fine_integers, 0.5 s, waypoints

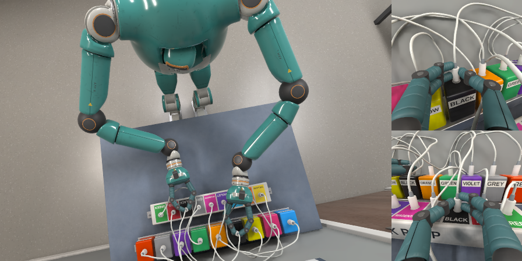R 654 -94 69, 99 10 1, 10 -99 4, 6, tips 0 -11 145, 12 11 146, -12 14 146. L 758 65 131, 95 -30 0, -30 -95 -12, 6, tips 0 10 144, 12 -12 146, -12 -14 146. Base. Camera 618 -48 992, -26 5 -97, 18 98 0
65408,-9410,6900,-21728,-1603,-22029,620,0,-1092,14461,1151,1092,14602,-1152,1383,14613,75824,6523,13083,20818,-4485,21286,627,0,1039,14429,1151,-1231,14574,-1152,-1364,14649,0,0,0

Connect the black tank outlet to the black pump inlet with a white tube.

65344,-9455,5437,-22078,-1609,-21702,0,0,1018,13259,1151,-686,13808,-1151,-384,13911,75827,6528,11279,21092,-4510,21003,0,0,-1041,13341,1151,369,13876,-1152,533,13852,10,-3,0
